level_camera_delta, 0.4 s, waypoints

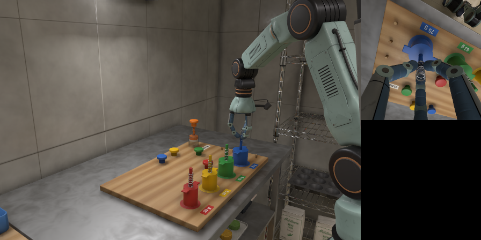R 234 338 1033, 1 100 -1, -64 0 -77, 10, tips 0 -14 146, 12 7 146, -10 5 146. Base. Camera 477, 0 26 97, 100 0 0

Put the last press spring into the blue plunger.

R499535500500500500490t500506498i493493496m505497498 B500500500
